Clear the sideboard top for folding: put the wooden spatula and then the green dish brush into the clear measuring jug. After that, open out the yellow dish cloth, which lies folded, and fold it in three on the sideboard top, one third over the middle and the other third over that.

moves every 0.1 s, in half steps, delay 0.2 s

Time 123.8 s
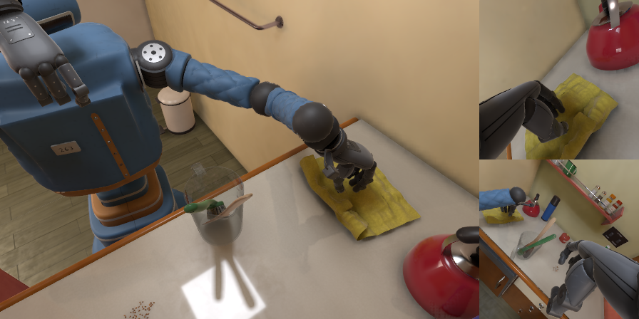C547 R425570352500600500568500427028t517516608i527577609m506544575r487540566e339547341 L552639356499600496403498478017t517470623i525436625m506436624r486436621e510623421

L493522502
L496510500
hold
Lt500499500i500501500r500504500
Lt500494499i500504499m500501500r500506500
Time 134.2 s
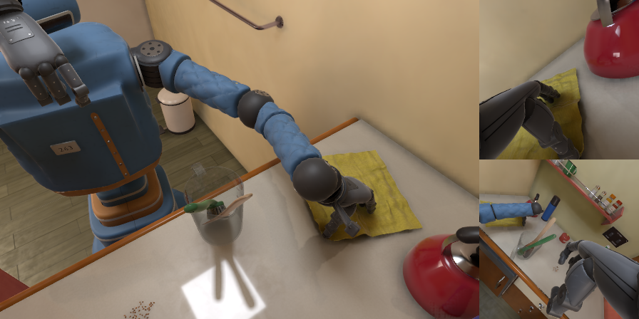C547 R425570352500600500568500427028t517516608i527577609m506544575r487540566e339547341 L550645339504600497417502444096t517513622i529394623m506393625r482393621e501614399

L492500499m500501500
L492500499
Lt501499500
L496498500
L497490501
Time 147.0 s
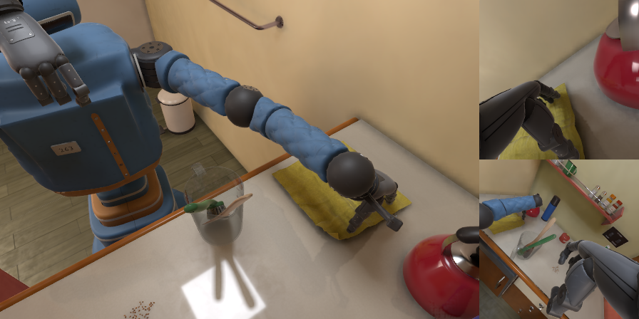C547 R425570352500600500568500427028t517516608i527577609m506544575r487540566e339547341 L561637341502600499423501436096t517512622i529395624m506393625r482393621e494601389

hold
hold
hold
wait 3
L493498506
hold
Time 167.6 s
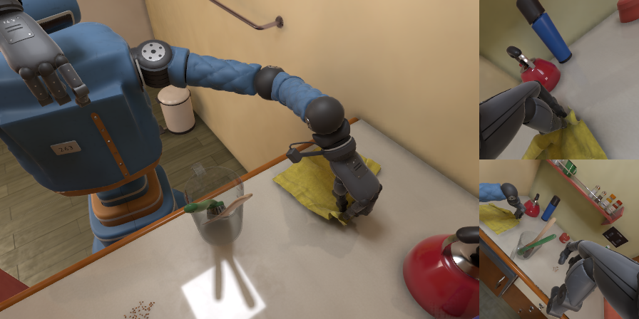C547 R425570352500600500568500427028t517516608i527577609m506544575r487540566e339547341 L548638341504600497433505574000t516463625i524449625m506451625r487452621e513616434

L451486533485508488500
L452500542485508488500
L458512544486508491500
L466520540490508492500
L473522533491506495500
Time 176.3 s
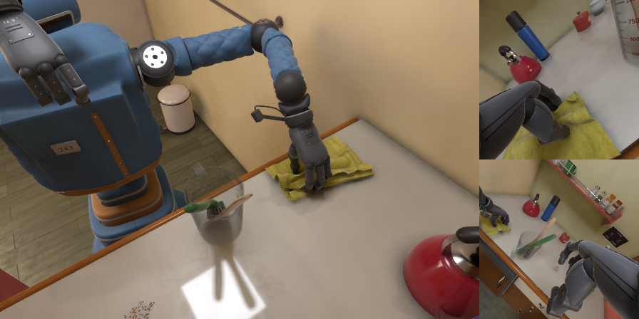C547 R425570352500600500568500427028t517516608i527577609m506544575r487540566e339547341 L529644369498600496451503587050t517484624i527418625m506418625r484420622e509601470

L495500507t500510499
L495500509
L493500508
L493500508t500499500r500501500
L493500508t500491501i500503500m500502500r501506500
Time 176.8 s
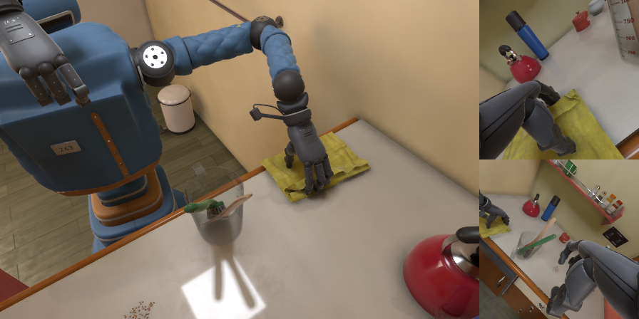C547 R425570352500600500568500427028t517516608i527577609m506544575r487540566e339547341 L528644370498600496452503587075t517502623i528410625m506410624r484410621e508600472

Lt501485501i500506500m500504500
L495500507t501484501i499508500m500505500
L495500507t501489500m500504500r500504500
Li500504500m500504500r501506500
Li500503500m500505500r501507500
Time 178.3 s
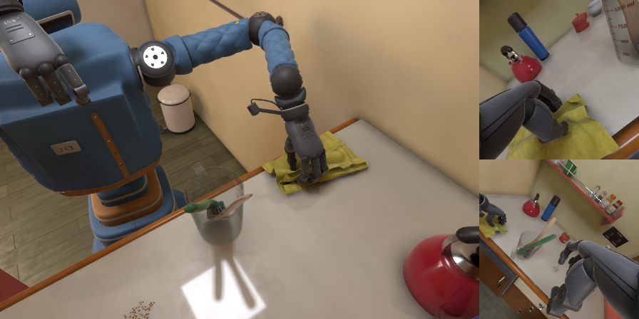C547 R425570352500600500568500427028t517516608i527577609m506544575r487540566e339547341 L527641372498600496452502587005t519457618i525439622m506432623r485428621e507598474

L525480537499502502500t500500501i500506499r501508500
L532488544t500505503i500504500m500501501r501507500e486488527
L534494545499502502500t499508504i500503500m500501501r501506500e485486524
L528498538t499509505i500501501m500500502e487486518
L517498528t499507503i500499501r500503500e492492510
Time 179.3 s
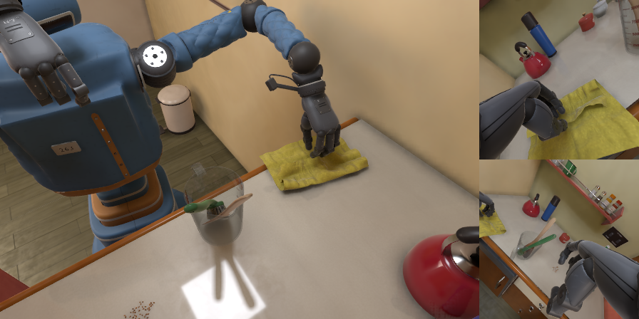C547 R425570352500600500568500427028t517516608i527577609m506544575r487540566e339547341 L537636385496600496453502588020t517471623i525434624m506434625r486436621e502591482

hold
hold
L500508500498502499500
L501518496496504499500
L501524496494504498500
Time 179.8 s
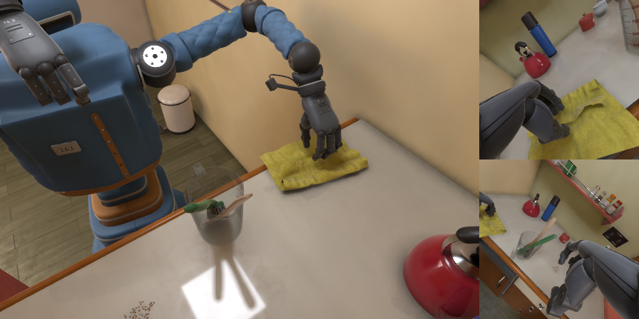C547 R425570352500600500568500427028t517516608i527577609m506544575r487540566e339547341 L537637385497600495454503588029t517476624i526430625m506430625r485430621e502591482

L501526496496504499500
L500524500
L498518499
L496508500
hold
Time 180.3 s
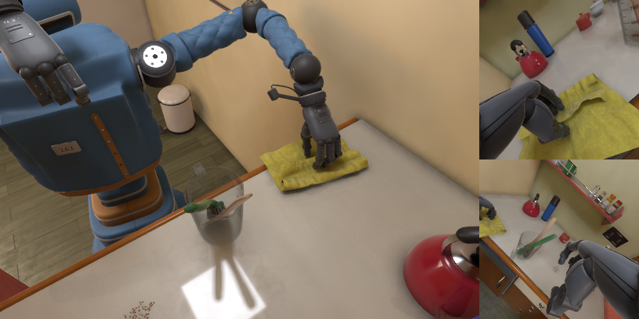C547 R425570352500600500568500427028t517516608i527577609m506544575r487540566e339547341 L538644384497600493456505590030t517476624i526430625m506430625r485429621e502592482

L497502501
Lt500501500
hold
L498502493
L499502485
L499502474
L500502466
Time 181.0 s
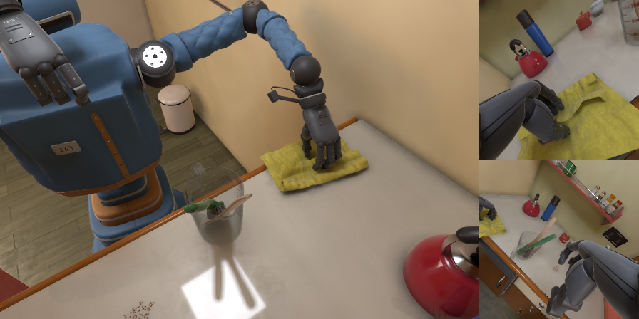C547 R425570352500600500568500427028t517516608i527577609m506544575r487540566e339547341 L539644382497600493456505590030t517477624i526430625m506430625r485429621e503593481

L504502456
L504502450
L503502446
L503502446
L503502446t500499500
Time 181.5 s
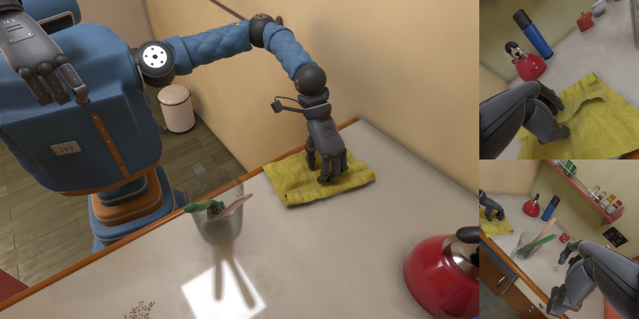C547 R425570352500600500568500427028t517516608i527577609m506544575r487540566e339547341 L540644371497600493456505590031t517477624i526430625m506430625r485429621e509602470

L503502446t500499499
L503502452499500497500
L501502462
L500502472t501499500
L499498480
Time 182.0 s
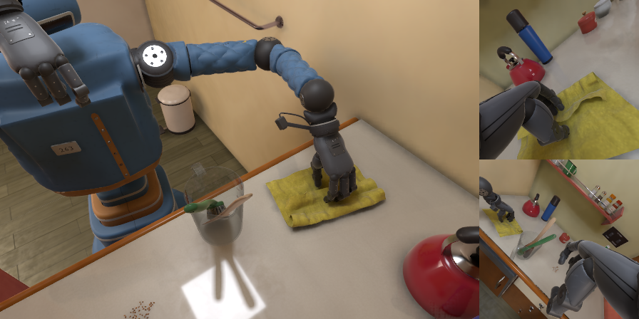C547 R425570352500600500568500427028t517516608i527577609m506544575r487540566e339547341 L541644357498600493456505590030t516477623i526430625m506430625r485429621e513611457

L500488489
L500472496
L504456500t500501501
L515448501501498498500
L535458498503496499500
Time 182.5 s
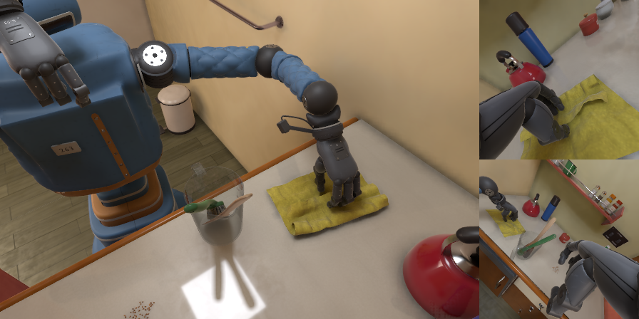C547 R425570352500600500568500427028t517516608i527577609m506544575r487540566e339547341 L542640354498600493456505590029t517476623i526430625m506430625r485429621e513612452

L553468496505494498500
L562476495507492498500
L560478495506490496500
L546482496504492495500
L532486499503496497500
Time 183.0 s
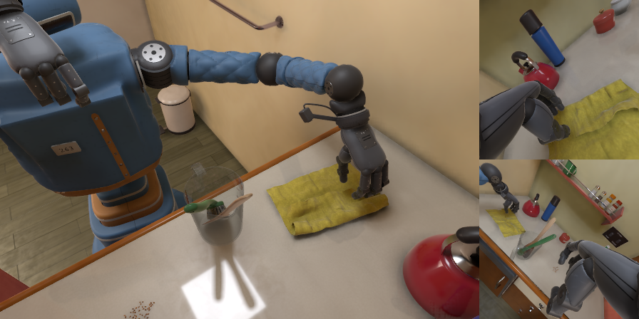C547 R425570352500600500568500427028t517516608i527577609m506544575r487540566e339547341 L557632353500600497450502587030t517477624i526430625m506430625r485429621e514613440

L515490501
hold
hold
hold
hold
L494498500500490500500t500505500i500495500m500495500r500495500
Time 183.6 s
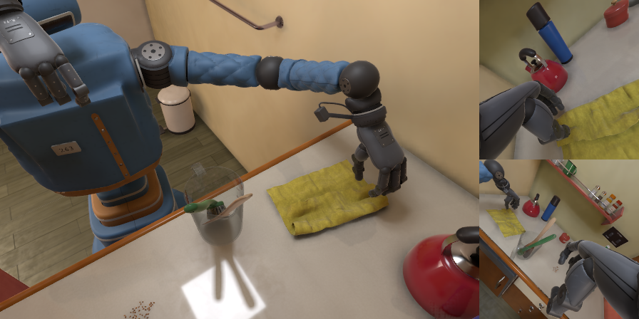C547 R425570352500600500568500427028t517516608i527577609m506544575r487540566e339547341 L561630353501600499449501586030t517477624i526430625m506430625r485429621e514612436

L492498499500480500500t500510500i501489500m500489500r499490500
L486498497500468500500t500515500i501485500m500485500r499487500e500498500
L482500496500458500500r499489500e499500497
L482500496501452498500e498504489
L482502496501452498500e499502480
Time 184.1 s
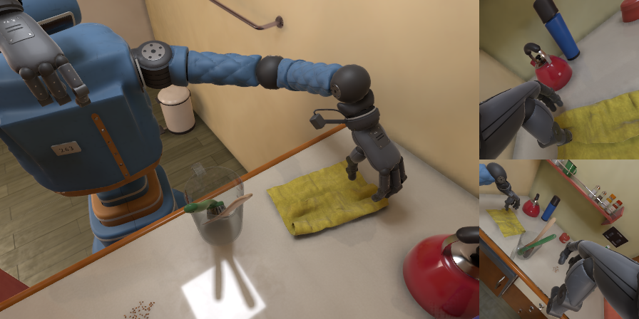C547 R425570352500600500568500427028t517516608i527577609m506544575r487540566e339547341 L559631352501600499431501572058t517490624i527416625m506416625r484416621e514612437

L483500494500450500500
L481500495500450500500
L481500495500450500500
L482500496500450500500
L484500496500450500500
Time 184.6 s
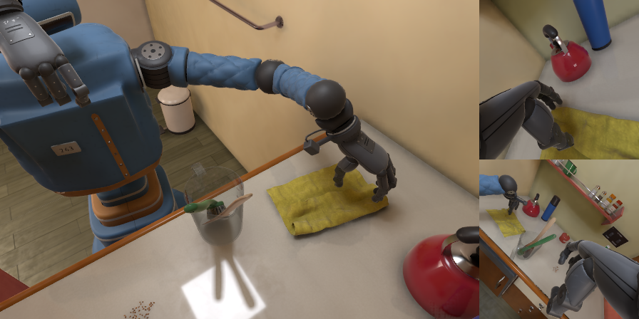C547 R425570352500600500568500427028t517516608i527577609m506544575r487540566e339547341 L555632351502600500406501533062t517493624i527414625m506414625r484414621e513613431

L482502496500452500500
L482502496500452500500
L482500496501452498500
L484500496501454498500
L482500496500456500500e487478455
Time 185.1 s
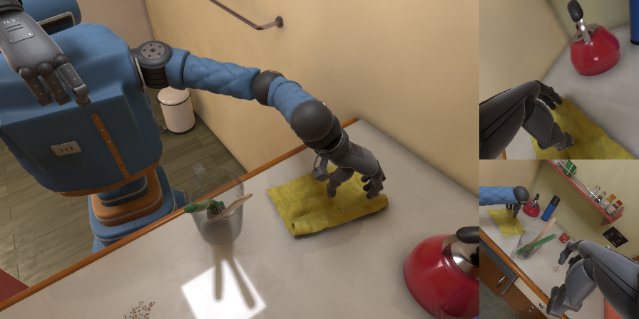C547 R425570352500600500568500427028t517516608i527577609m506544575r487540566e339547341 L551633349502600500401502487062t517493624i527414625m506414625r484414621e510614418

L482502496500456500500e491448467
L484500496500456500500e490434470
L486504497500458500500e486442465
L484514496500458500500e481456459
L487524500500466500500e484478464
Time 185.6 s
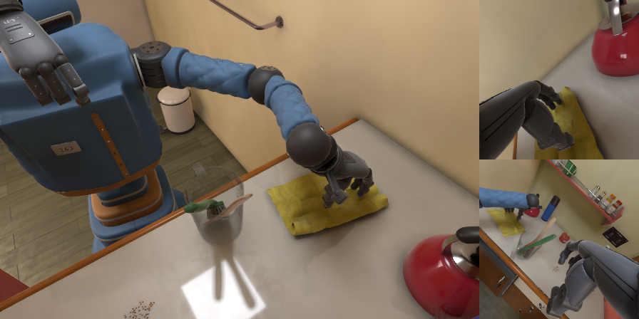C547 R425570352500600500568500427028t517516608i527577609m506544575r487540566e339547341 L548635347501600501414502448062t517493624i527414625m506414625r484414621e507602410

L493532502500482500500e491502484
L495536502e498514495
L497530503
L497516501
L497506501
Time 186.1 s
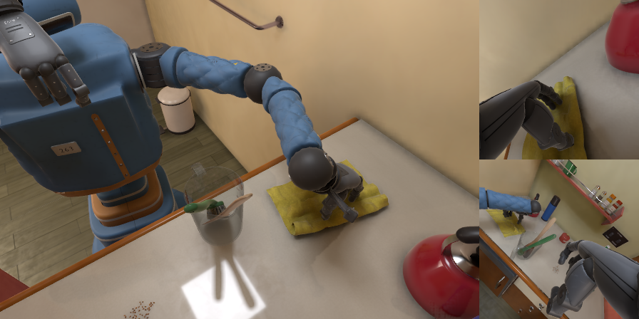C547 R425570352500600500568500427028t517516608i527577609m506544575r487540566e339547341 L546643347501600501424502435062t517493624i527414625m506414625r484414621e506601406

hold
hold
L496500500500506500500
L494500500501514498500
L494500500501520498500
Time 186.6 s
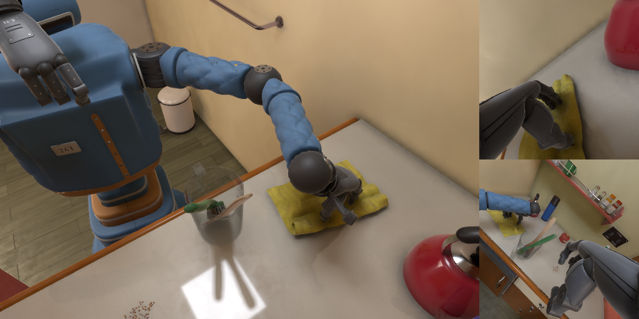C547 R425570352500600500568500427028t517516608i527577609m506544575r487540566e339547341 L546644347501600501423501436062t517493624i527414625m506414625r484414621e506601407

L492500499500526500500
L492500499500534500500
L490500498500540500500
L489500500500544500500
L489500502500544500500t499500499m500500499
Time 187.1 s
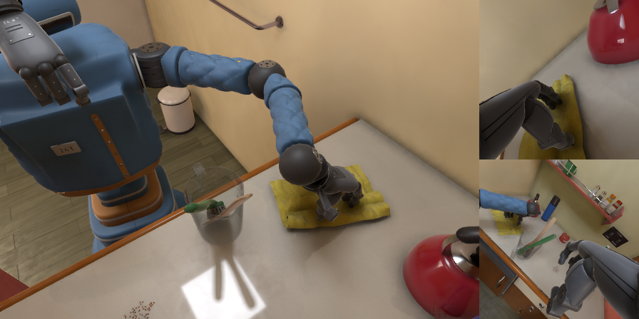C547 R425570352500600500568500427028t517516608i527577609m506544575r487540566e339547341 L545644346501600500409501459062t517493624i527414625m506414625r484414621e509602414

L489500502501542498500
L490500505501542498500m500499500
L490500505500544500500t499500500e509498540
L489500507502544501500
L489500507500544500500
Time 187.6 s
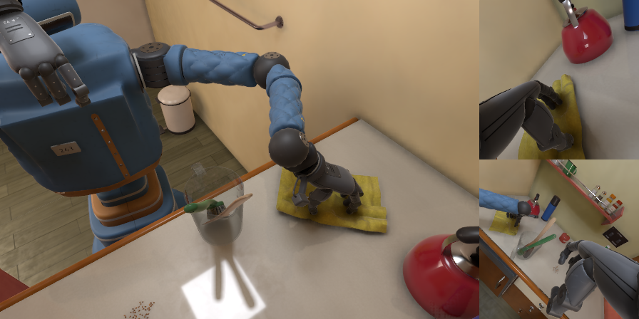C547 R425570352500600500568500427028t517516608i527577609m506544575r487540566e339547341 L543644347502600500400502497062t517493623i527414625m506414624r484414621e512602426

L491500507500542500500m500501501
L492500510500542500500
L490500509500544500500t500500501m500501500
L491500512500544500500
L491500512500542500500
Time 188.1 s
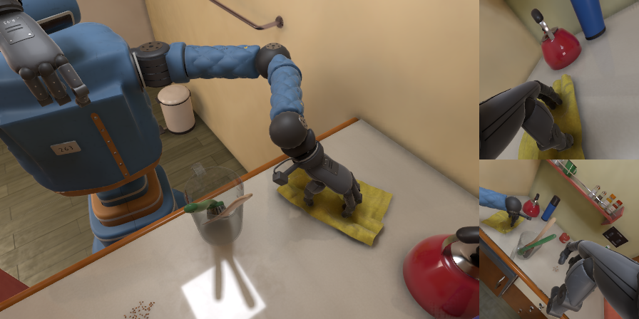C547 R425570352500600500568500427028t517516608i527577609m506544575r487540566e339547341 L541644348502600499407502536062t516493623i527414625m506414625r484414621e514603437

L493500512500542500500
L495500513500542500500m500499500
L497500514500542500500
L496500516501542498500t501500500
L496500516499544497500
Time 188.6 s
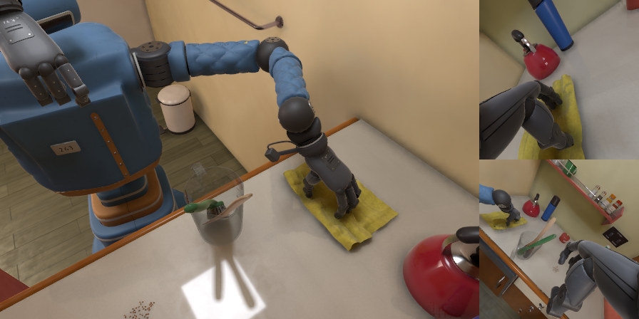C547 R425570352500600500568500427028t517516608i527577609m506544575r487540566e339547341 L540644351501600499427501569062t516493624i527414625m506414624r484414621e514604447

L498500516498544499500t500498500i500501500m500501500r500505500
L501500515500542500500t500494500i500504500m500502500r501506500
L503500516500542500500t500491500i500506500m500504500
L503500516500542500500t500493500r500504500
L504500517498542499500i500503500m500504500r500504500
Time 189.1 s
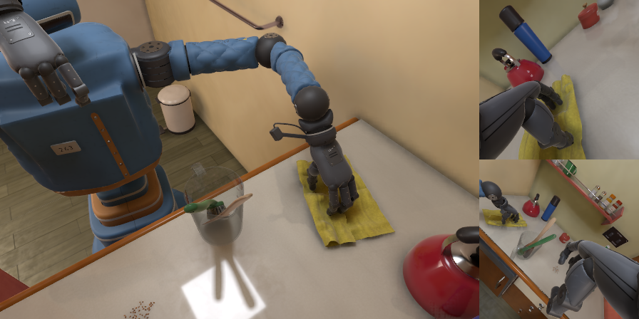C547 R425570352500600500568500427028t517516608i527577609m506544575r487540566e339547341 L540644355500600499459501591055t518488624i527418625m506416625r484419621e513604453

L504500517498544499500i500503500m500504500r500506500
L504500517501544498500m500504500
L507502515501542498500i500502500m500503500r500504500
L507500515500542500500i500502500m500503500r500503500
L507500515500542500500r500503500e505494476
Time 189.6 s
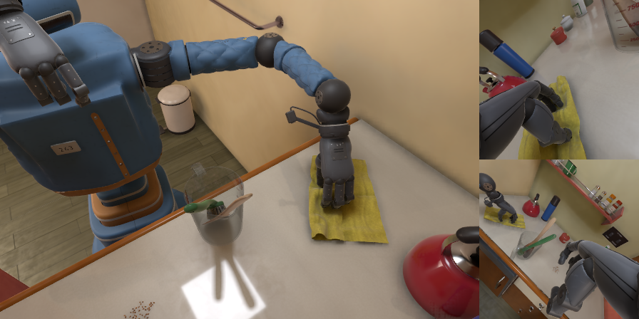C547 R425570352500600500568500427028t517516608i527577609m506544575r487540566e339547341 L542644358500600498497502600045t518483624i526422625m506422625r485426621e513605453

L509500516498542499500t499500500i500502500m500502500
L511500515498544499500r500502500
L510500514500542500500t499500500m500501500r500502500
L508500512500538500500t499500500i500501500m500501500
L507500509500532500500m500501500
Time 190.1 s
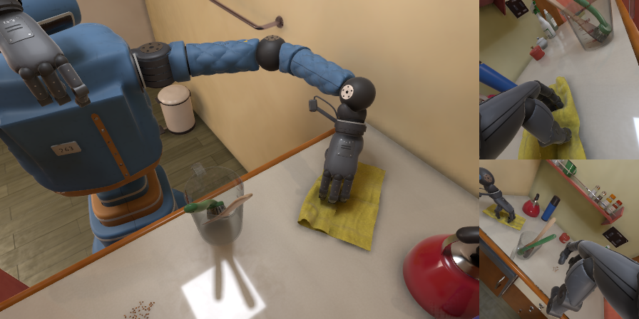C547 R425570352500600500568500427028t517516608i527577609m506544575r487540566e339547341 L545644362499600498535502594042t517482624i526424625m506424625r485429621e514604447

L505500508500524500500i500501500m500501500r500501500
L502500505501516498500t500499500i500501500m500501500
L500492504r500501500
L499482502500504500500i500501500m500501500r500501500
L497468501r500501500
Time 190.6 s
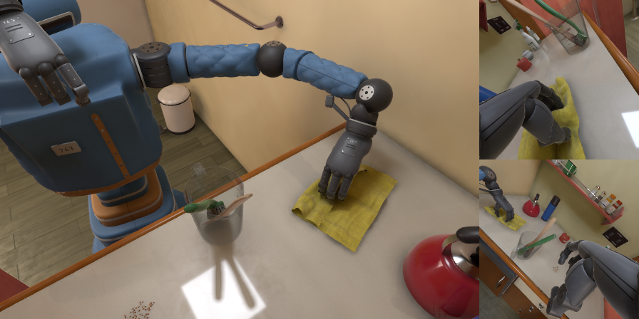C547 R425570352500600500568500427028t517516608i527577609m506544575r487540566e339547341 L546644363499600499552501585039t517481624i526425625m506426624r485431621e514604441

L496460500t500502500i500498500m500497500r499492500
L497462503t500507500i501492500m500492500r499488500
L497472501t500511500i501488500m500488500r499484500
L497484501i501491500
hold
